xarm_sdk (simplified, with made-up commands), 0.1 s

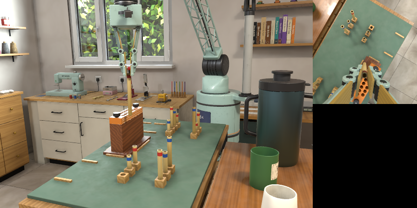R 847 321 368, 3 4 -100, 85 -53 1, 14. Base. Camera 1357 1271 453, -55 -81 -20, -83 56 -3
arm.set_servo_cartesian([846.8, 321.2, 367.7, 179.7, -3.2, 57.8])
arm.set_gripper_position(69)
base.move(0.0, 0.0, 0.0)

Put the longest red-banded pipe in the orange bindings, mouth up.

arm.set_servo_cartesian([813.4, 276.3, 377.7, 180.1, -2.0, 57.8])
arm.set_gripper_position(37)
base.move(0.0, 0.2, 0.0)
